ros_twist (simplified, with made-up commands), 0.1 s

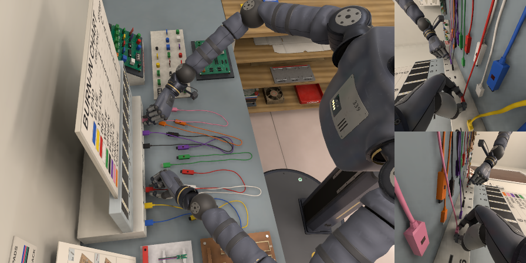R 666 -196 41, 84 15 -51, -11 99 11, 2, tips 14 35 124, 16 59 126, 7 45 63, -10 43 56, -22 42 51. L 629 75 40, 82 2 -58, -5 100 -3, 1, tips 15 -35 124, 16 -60 125, 6 -44 67, -10 -40 59, -21 -40 53. Base. Camera 512 449 992, -3 -53 -85, -100 2 2

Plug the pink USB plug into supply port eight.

right_twist: {linear: {x: 0.000, y: 0.000, z: 0.000}, angular: {x: 0.00, y: 0.00, z: 0.00}}
right_gripper: {position: 0.000}
right_thumb: {thumb_x: 0.000, thumb_y: 0.000, thumb_z: 0.000}
right_index: {index_x: 0.000, index_y: 0.000, index_z: 0.000}
right_middle: {middle_x: 0.000, middle_y: 0.000, middle_z: 0.000}
right_ring: {ring_x: 0.000, ring_y: 0.000, ring_z: 0.000}
right_little: {little_x: 0.000, little_y: 0.000, little_z: 0.000}
left_twist: {linear: {x: 0.008, y: -0.008, z: -0.004}, angular: {x: 0.00, y: -0.01, z: 0.09}}
left_gripper: {position: 0.000}
left_thumb: {thumb_x: 0.000, thumb_y: 0.000, thumb_z: 0.000}
left_index: {index_x: 0.000, index_y: 0.000, index_z: 0.000}
left_middle: {middle_x: 0.000, middle_y: 0.000, middle_z: 0.000}
left_ring: {ring_x: 0.000, ring_y: 0.000, ring_z: 0.000}
left_little: {little_x: -0.003, little_y: -0.007, little_z: -0.012}
cmd_vel: {linear: {x: 0.000, y: 0.000}, angular: {z: 0.00}}
